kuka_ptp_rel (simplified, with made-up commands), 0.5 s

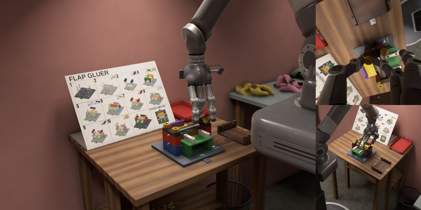R joints 28 36 20 107 -31 46 -159, 573 -108 139, 0 0 -100, -86 51 0, 19, tips 0 -22 175, 30 94 177, 0 21 177, -30 96 176. Torso joints 797. Base. Camera -238 735 547, 74 -60 -32, -64 -77 -4

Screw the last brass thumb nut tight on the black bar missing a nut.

PTP_REL {A1 -0.29, A2 0.99, A3 -0.35, A4 0.13, A5 -0.22, A6 -1.29, A7 0.85}
GRIP(4.8)
